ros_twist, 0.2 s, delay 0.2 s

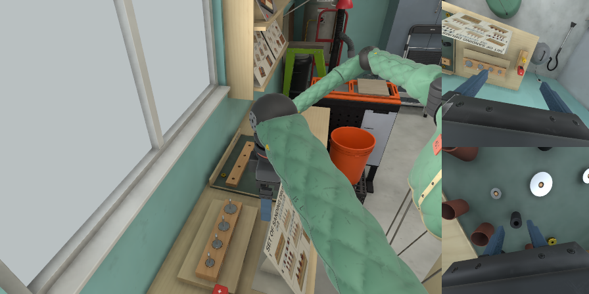R 638 -558 86, 0 0 -100, 5 100 0, 47. L 619 315 584, 0 0 -100, 0 100 0, 110. Base. Camera 581 770 1058, 25 -77 -59, -96 -26 -6

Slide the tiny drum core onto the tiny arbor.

right_twist: {linear: {x: 0.000, y: -0.001, z: -0.017}, angular: {x: 0.00, y: 0.00, z: 0.00}}
right_gripper: {position: 0.047}
left_twist: {linear: {x: 0.000, y: 0.000, z: 0.000}, angular: {x: 0.00, y: 0.00, z: 0.00}}
left_gripper: {position: 0.110}
cmd_vel: {linear: {x: 0.000, y: 0.000}, angular: {z: 0.00}}
